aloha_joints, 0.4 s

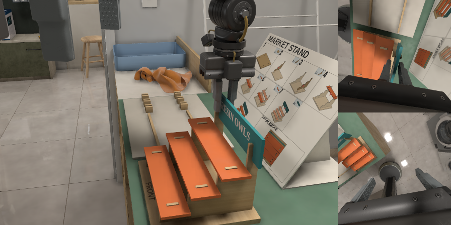R joints 135 28 -119 110 -71 35 168, 480 -220 419, 0 0 -100, 0 -100 0, 110. L joints 98 16 -118 73 -68 15 77, 614 196 172, -1 0 -100, 94 34 -1, 20. Torso joints 854. Camera 593 -494 473, -14 90 -42, 99 15 0
[1.702, 0.282, -2.053, 1.266, -1.181, 0.257, 1.349, 0.18, 2.360, 0.484, -2.075, 1.928, -1.239, 0.608, 2.940, 1.00, 0.854]

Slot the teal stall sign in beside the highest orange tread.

[1.762, 0.291, -2.027, 1.296, -1.234, 0.289, 1.357, 0.34, 2.361, 0.484, -2.074, 1.930, -1.239, 0.608, 2.941, 1.00, 0.854]
